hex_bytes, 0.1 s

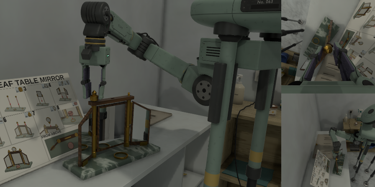R -139 190 879, 0 100 0, -98 0 19, 33. Base. Camera 428, 1 21 98, 100 -5 0

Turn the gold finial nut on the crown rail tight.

8027FD7FB8057FD542B9B800800800
